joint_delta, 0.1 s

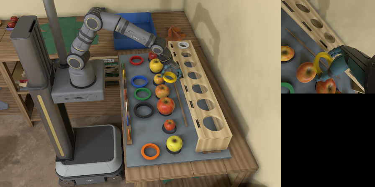R joints 16 21 -2 94 13 41 -26, 530 -117 163, -18 0 -98, 98 0 -18, 72, tips 13 -4 104, 18 81 106, 3 81 105. Torso joints 512. Base. Camera 281 -1105 1028, 7 71 -70, 100 -10 0

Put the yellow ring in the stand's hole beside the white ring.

R392523481451434487670485t500511501i500494501m500494500 B500500500
